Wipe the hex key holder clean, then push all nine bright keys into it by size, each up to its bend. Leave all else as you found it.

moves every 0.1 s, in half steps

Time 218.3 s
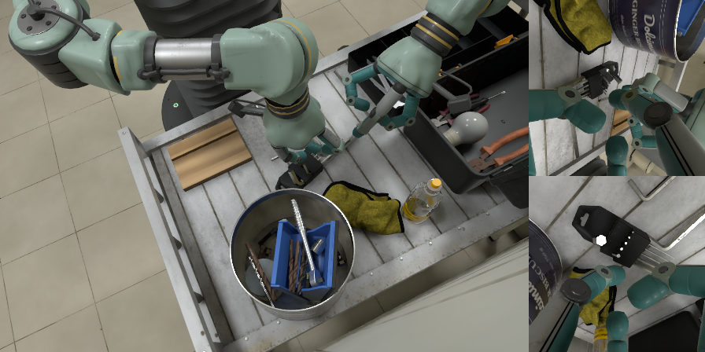C564 R501639327510600499573493568009t500500647i516509609m484510608e426577341 L525626331443569456484438424010t500500647i516490608m484490608e564598426

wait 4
R496498502
R496496502
hold
hold
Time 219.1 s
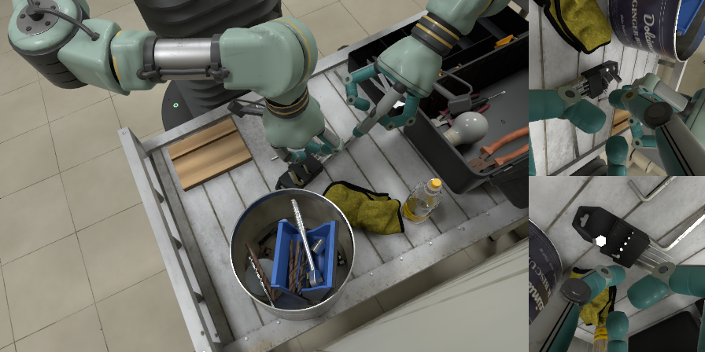C564 R501639328510600499573493568009t500500647i516509609m484510608e426577341 L525626331443569456484438424010t500500647i516490608m484490608e564598426

L500496500491510493500
L502496498480522486500
L502496498474530481500
L502498498472530479500
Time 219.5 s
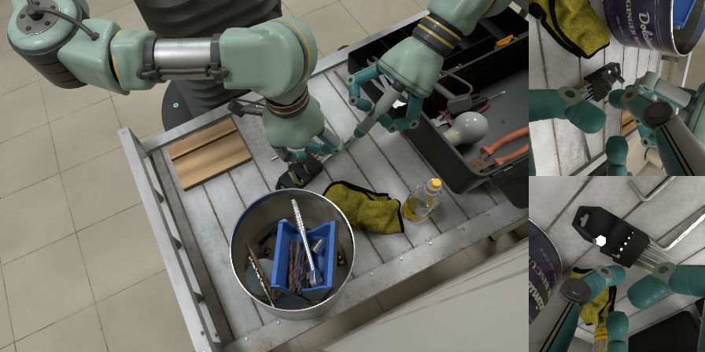C564 R501639328510600499573493568009t500500647i516509609m484510608e426577341 L526626330443569455472433432010t500500647i516490608m484490608e564598426

L502498498472530479500
L504498498472532479500
L504496496474532479500
L504496496474532479500
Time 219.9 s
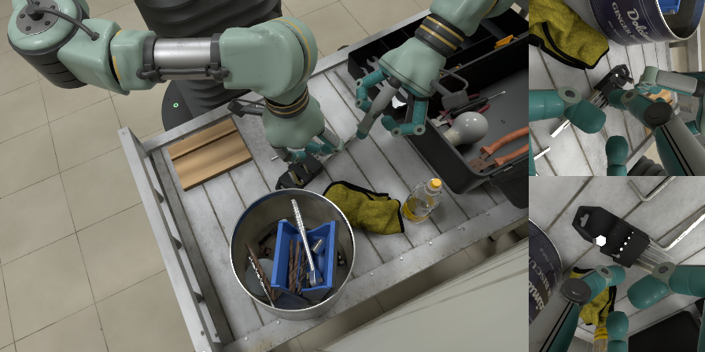C564 R501639328510600499573493568009t500500647i516509609m484510608e426577341 L527626330443569455452428451010t500500647i516490608m484490608e565597426

L502496496474530479500
L504498498472530479500
L504498498472530479500
L504498498472532479500
